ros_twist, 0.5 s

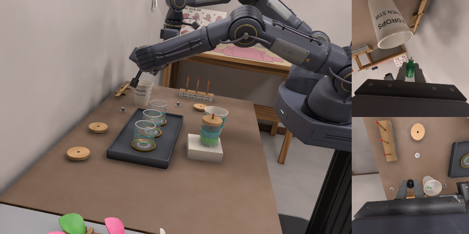R 623 -88 174, 0 0 -100, 3 100 0, 18. L 709 -16 159, 21 -93 -31, 89 5 46, 19. Base. Camera 485 1176 462, 6 -92 -39, -99 -12 12

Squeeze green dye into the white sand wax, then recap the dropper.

right_twist: {linear: {x: 0.000, y: 0.000, z: 0.000}, angular: {x: 0.00, y: 0.00, z: 0.00}}
right_gripper: {position: 0.010}
left_twist: {linear: {x: -0.013, y: 0.026, z: 0.000}, angular: {x: 0.00, y: 0.00, z: 0.00}}
left_gripper: {position: 0.014}
cmd_vel: {linear: {x: 0.000, y: 0.000}, angular: {z: 0.000}}
